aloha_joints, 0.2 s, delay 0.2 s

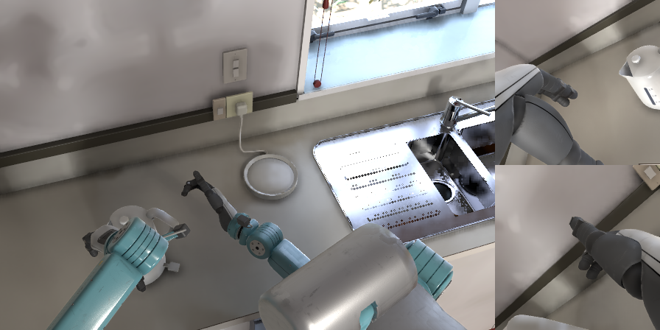R joints 14 2 -2 98 21 -17 72, 617 -174 994, 71 71 0, 71 -71 0, 0, tips 64 96 80, 23 81 105, 5 84 111. L joints 116 32 -79 111 76 -96 76, 479 100 1197, 0 0 -100, -100 0 0, 96, tips 15 12 123, 21 -106 124, 4 -106 125. Torso joints 325. Camera -74 392 2179, 42 -49 -76, -75 -67 2
[2.017, 0.564, -1.385, 1.930, 1.330, -1.676, 1.329, 1.00, 0.015, 0.012, 0.123, 0.021, -0.106, 0.124, 0.004, -0.106, 0.125, 0.252, 0.033, -0.041, 1.710, 0.363, -0.289, 1.258, 0.00, 0.064, 0.096, 0.080, 0.023, 0.081, 0.105, 0.005, 0.084, 0.111, 0.325]

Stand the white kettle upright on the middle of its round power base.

[2.021, 0.563, -1.383, 1.928, 1.333, -1.678, 1.328, 1.00, 0.015, 0.012, 0.123, 0.021, -0.106, 0.124, 0.004, -0.106, 0.125, 0.291, -0.049, -0.074, 1.609, 0.258, -0.226, 1.281, 0.00, 0.064, 0.096, 0.079, 0.023, 0.080, 0.106, 0.005, 0.084, 0.111, 0.324]
